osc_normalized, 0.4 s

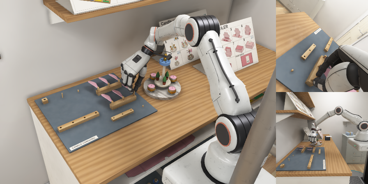R 686 -56 75, 8 5 -100, -7 100 4, 0, tips 30 57 176, 31 81 177, 9 62 106, -14 57 93, -31 55 85. Base. Camera -215 617 898, 63 -49 -60, -59 -80 4

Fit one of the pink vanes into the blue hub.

[-0.002, 0.001, 0.051, 0.000, 0.000, 0.000, 1.00, 0.000, 0.000, 0.000, 0.000, 0.000, 0.000, 0.000, 0.000, 0.000, 0.000, 0.000, 0.000, 0.000, 0.000, 0.000, 0.000, 0.000, 0.000]
